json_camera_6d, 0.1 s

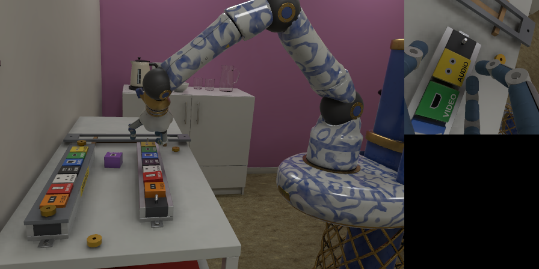R -143 4 959, -16 49 86, 98 -1 19, 47, tips 0 -66 147, 12 7 147, -12 8 147. Base. Camera 1214, 6 -96 -28
{"arm": {"position": [-0.143, 0.004, 0.959], "rotation": [-0.103, -0.870, 0.482, 0.982, -0.013, 0.186], "gripper": 0.047, "thumb": [0.000, -0.066, 0.147], "index": [0.012, 0.007, 0.147], "middle": [-0.012, 0.008, 0.147]}, "base": [0.000, 0.000, 0.000]}

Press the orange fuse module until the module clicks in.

{"arm": {"position": [-0.141, -0.022, 0.951], "rotation": [-0.107, -0.869, 0.484, 0.983, -0.018, 0.185], "gripper": 0.047, "thumb": [0.000, -0.066, 0.147], "index": [0.013, 0.007, 0.147], "middle": [-0.012, 0.008, 0.147]}, "base": [0.000, 0.000, 0.000]}
